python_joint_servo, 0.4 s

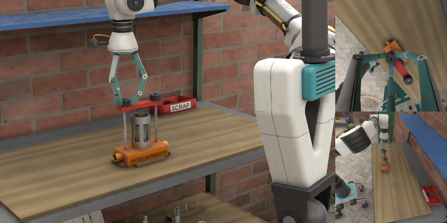R joints 124 24 -108 96 116 -83 144, 602 -50 205, 0 0 -100, 21 -98 0, 28, tips 0 -20 198, 17 10 199, -18 10 199. Torso joints 292. Base. Camera -491 1066 637, 61 -74 -29, -77 -64 -1
arm.servo_j([2.170, 0.420, -1.891, 1.678, 2.024, -1.441, 2.515])
arm.gripper.move(0.028)
arm.move_thumb(0.000, -0.020, 0.198)
arm.move_index(0.017, 0.010, 0.199)
arm.move_middle(-0.018, 0.010, 0.199)
torso.move(0.292)
base.move(0.000, 0.000, 0.000)

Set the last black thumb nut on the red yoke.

arm.servo_j([2.184, 0.415, -1.914, 1.676, 2.039, -1.424, 2.720])
arm.gripper.move(0.031)
arm.move_thumb(0.000, -0.022, 0.198)
arm.move_index(0.018, 0.010, 0.199)
arm.move_middle(-0.019, 0.010, 0.199)
